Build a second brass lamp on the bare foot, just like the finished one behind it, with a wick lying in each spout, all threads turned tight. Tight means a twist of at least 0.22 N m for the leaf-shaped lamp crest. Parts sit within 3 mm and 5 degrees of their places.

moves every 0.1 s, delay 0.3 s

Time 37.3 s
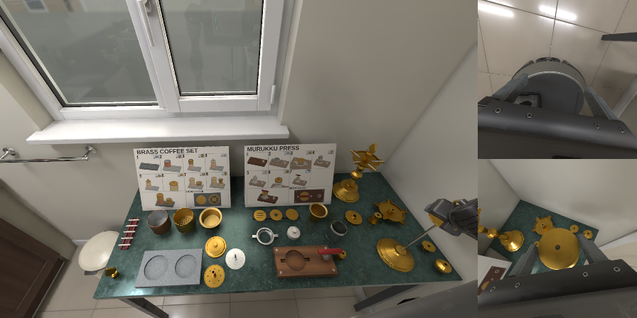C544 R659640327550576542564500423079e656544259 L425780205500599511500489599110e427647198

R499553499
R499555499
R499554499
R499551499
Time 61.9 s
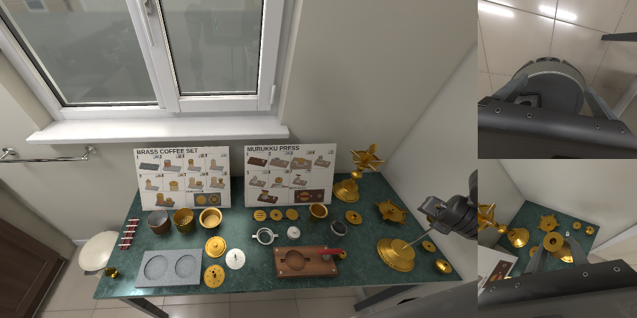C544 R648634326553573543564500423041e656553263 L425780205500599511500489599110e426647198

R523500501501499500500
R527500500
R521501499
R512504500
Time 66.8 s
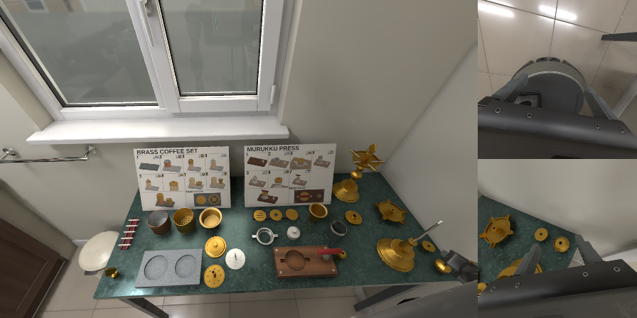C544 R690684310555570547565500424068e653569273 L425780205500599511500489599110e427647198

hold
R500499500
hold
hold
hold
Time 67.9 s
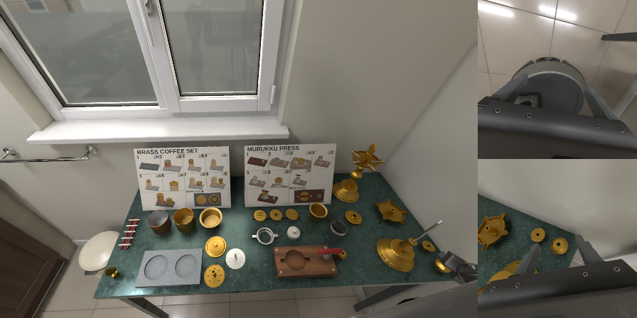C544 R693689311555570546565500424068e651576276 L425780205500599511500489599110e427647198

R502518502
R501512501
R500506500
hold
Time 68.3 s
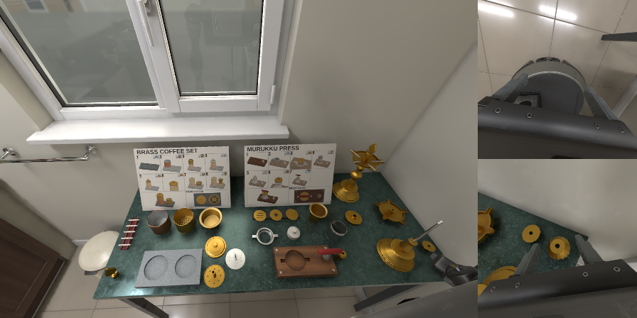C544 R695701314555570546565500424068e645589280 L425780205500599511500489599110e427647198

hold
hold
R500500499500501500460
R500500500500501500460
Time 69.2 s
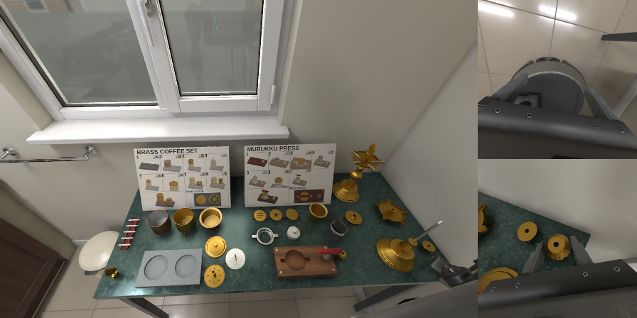C544 R695704314555570546564500423046e644593280 L425780205500599511500489599110e427647198

R496479497500500500490
R496462497
R493449497
R491441498
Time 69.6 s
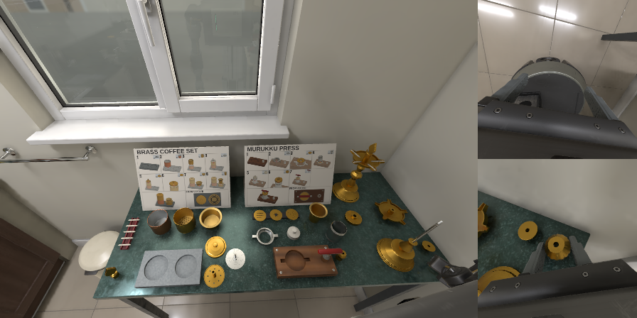C544 R695703314555570546564500423046e644592280 L425780205500599511500489599110e426647198

R490437501
R490435503
R490434504
R490434503e506450457
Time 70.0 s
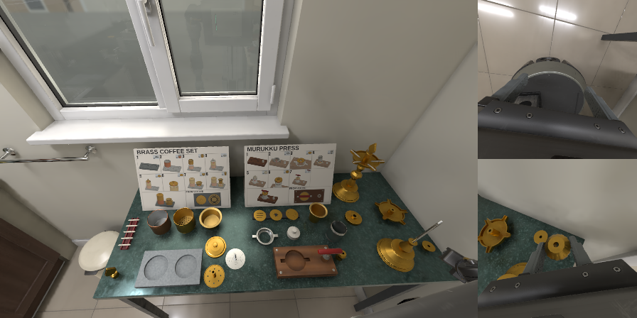C544 R692683313555570545564500423046e652572275 L425780205500599511500489599110e427647198

R490434503e502454456
R489434503 Le500500499
R489433504
R482438506
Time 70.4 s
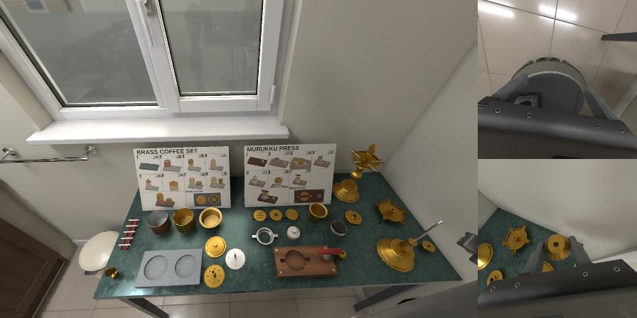C544 R687657314555570546564500423046e656550260 L425780205500599511500489599110e427648198

R471446509
R457464512
R446481516
R442495518
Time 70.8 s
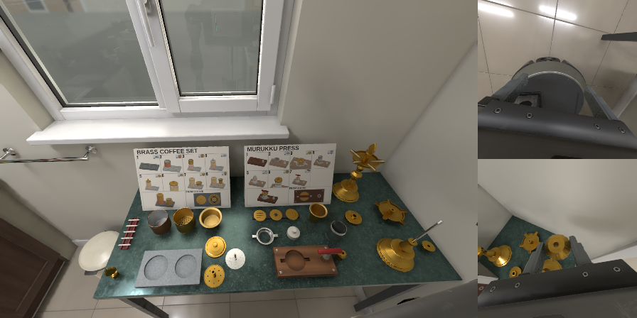C544 R681633316555570546564500423046e654534245 L425780205500599511500489599110e427647198

R444501518
R455507514e502530552
R468516509e500532545
R483520505e500529529
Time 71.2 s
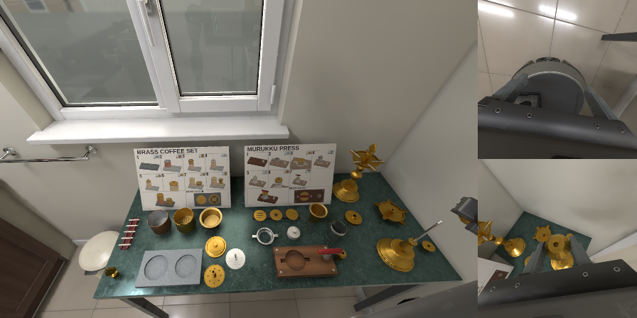C544 R660626322555570546564500423046e654533250 L425780205500599511500489599110e427647198

R493517502
R498510500
hold
R499500499
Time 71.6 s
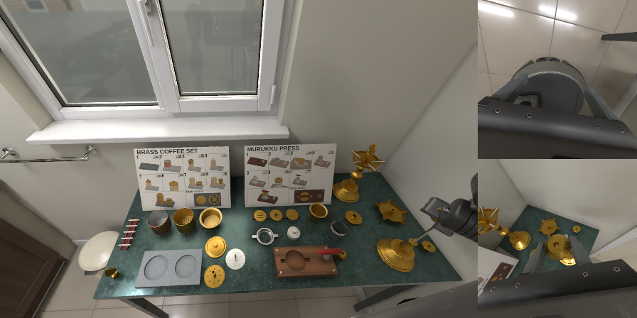C544 R649632325555570546564500423046e655545266 L425780205500599511500489599110e427647198

hold
hold
hold
hold
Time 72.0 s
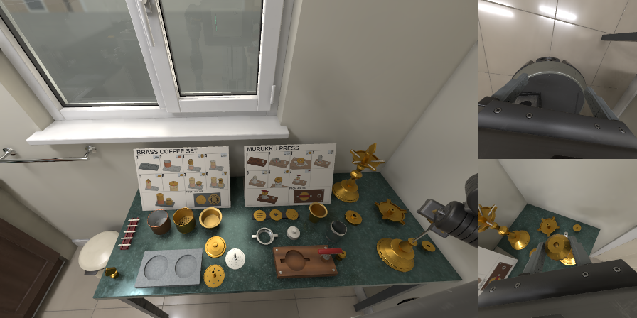C544 R649634325555570546564500423046e655547267 L425780205500599511500489599110e427647198

hold
hold
R510500501
R521501503
R526500503
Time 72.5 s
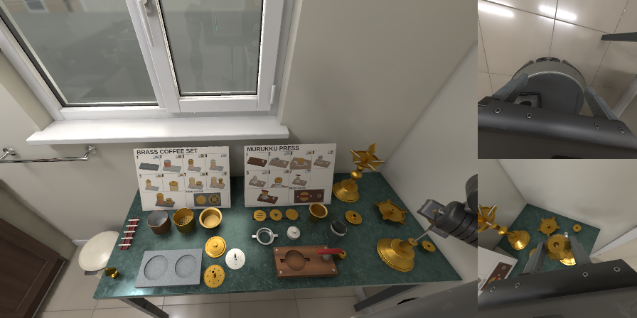C544 R649634325555570546564500423046e655547267 L425780205500599511500489599110e427647198

R520501502
R512503501
R505507501
R502513500
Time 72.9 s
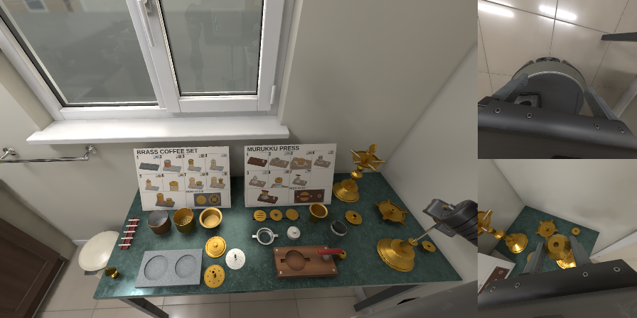C544 R655635326555570546564500423046e655541263 L425780205500599511500489599110e427647198

R500520500
R500532499
R499542499
R499548499
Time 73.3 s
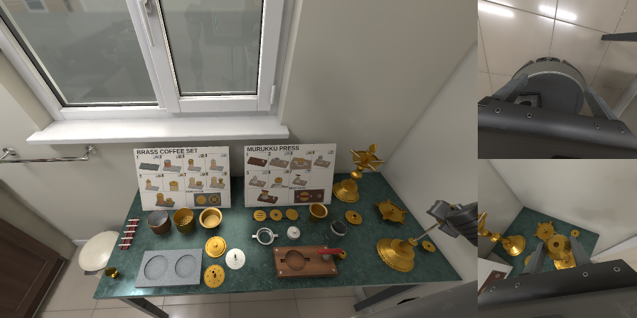C544 R659639327555570546564500423046e655541262 L425780205500599511500489599110e427647198

R499550500
R499544500
R499536499
R499526499
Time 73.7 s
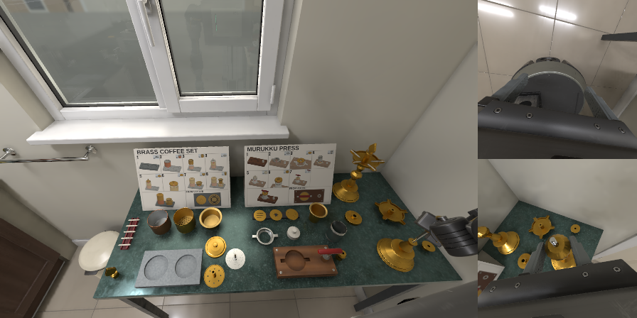C544 R659655327555570546564500423046e655552268 L425780205500599511500489599110e427647198

R499518499
R499510499
R499505499
hold
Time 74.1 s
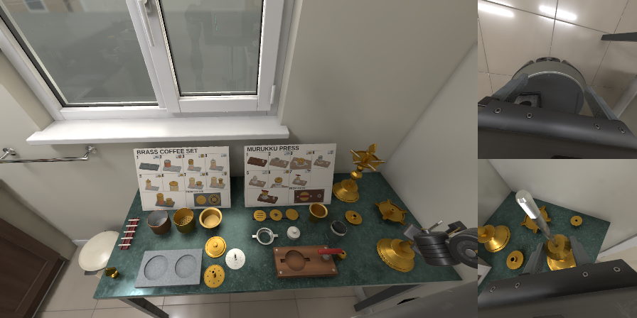C544 R659672327555570546564500423046e653566273 L425780205500599511500489599110e427647198

hold
hold
R500501500500500500518
hold
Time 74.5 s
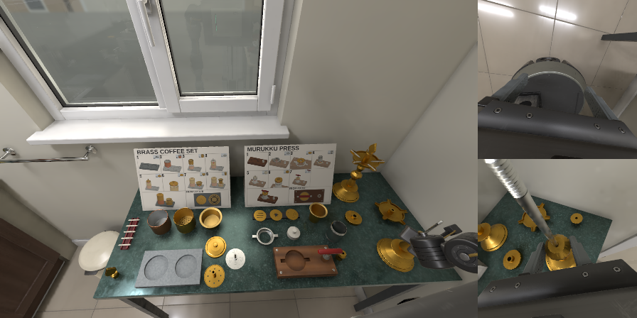C544 R659674327555569546564500423046e653567274 L425780205500599511500489599110e427647198

hold
hold
R498499499
R489494491
R478488483
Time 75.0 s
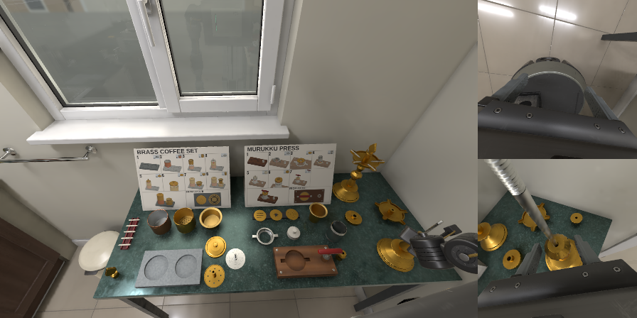C544 R659674327555569546564500423064e653567274 L425780205500599511500489599110e427647198

R467486481
R460488485500498500500
R460494498498490501500
R467499512497481501500
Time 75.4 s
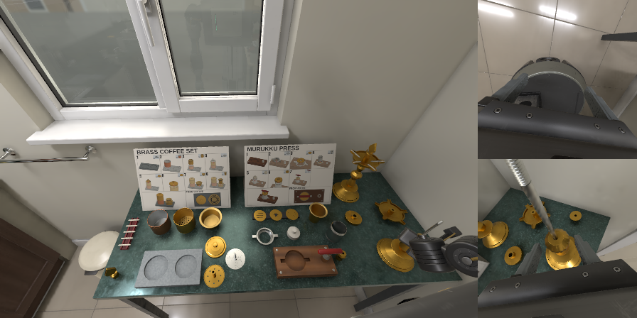C544 R655672323555569546564500423064e653566273 L425780205500599511500489599110e427647198

R475501521497475501500
R481501523497473501500
R483500523497472501500
R482500522497472502500
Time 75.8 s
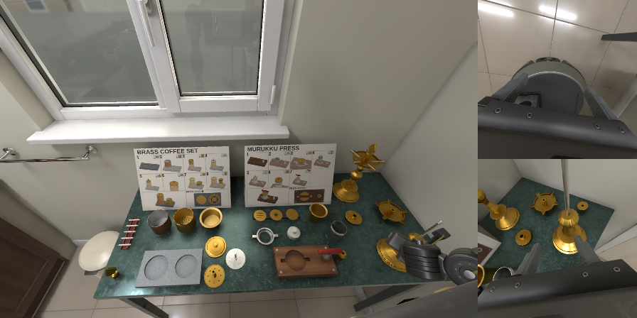C544 R640669322548571551573499432064e654568273 L426780205500599511500489599110e427647198

R482500519497472502500
R481500516497473502500
R481500511497473501500
R480500507496473500500
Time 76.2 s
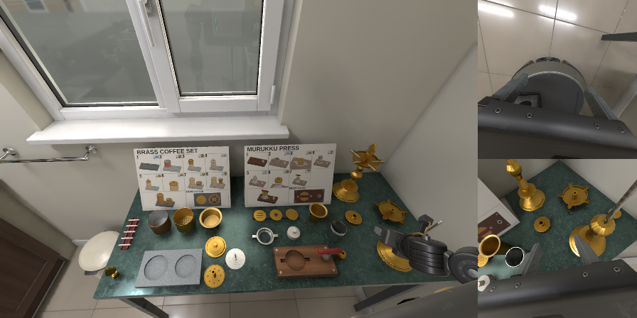C544 R632669331525574562593498464064e654565272 L425780205500599511500489599110e427647198

R480500503496473500500
R479500500496473500500
R479501496496473500500
R478500493497473499500
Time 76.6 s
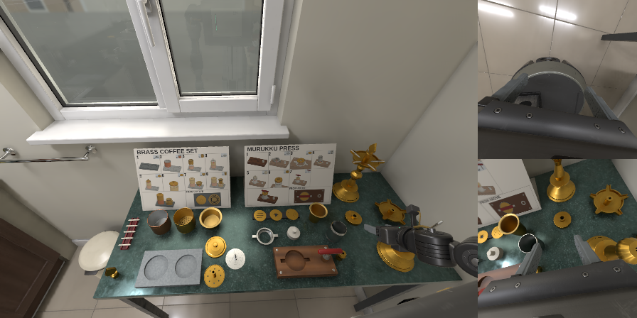C544 R624669336500577563600498502064e654562272 L425780205500599511500489599110e427647198

R478500489497473499500
R478501485496472498500
R479502485496472498500
R480504486497473498500
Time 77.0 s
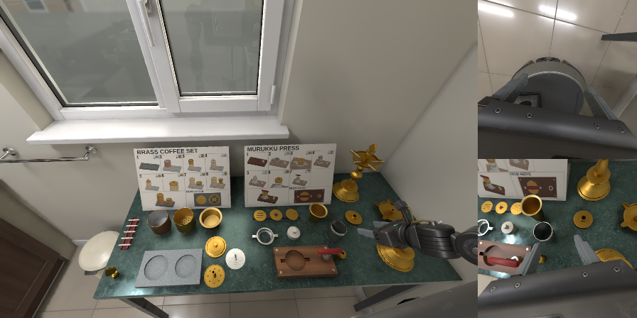C544 R614669334476581554590498544064e654560272 L425780205500599511500489599110e427647198

R482507487497473498500
R486509488497473498500
R489512490497473498500
R491515491498474497500
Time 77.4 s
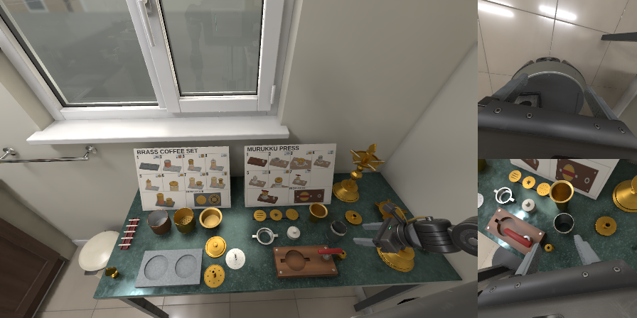C544 R607670329462584539570498572064e654560272 L425780205500599511500489599110e427647198

R493517492498474497500
R496518494498475497500
R498515497498481497500
R499511498499487498500e494510512
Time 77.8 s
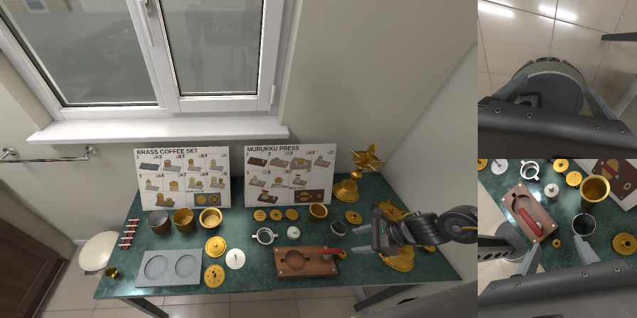C544 R602675325453586520538499592064e653566275 L425780205500599511500489599110e427647198

hold
R500501500500498499500
hold
R500500500500500500500
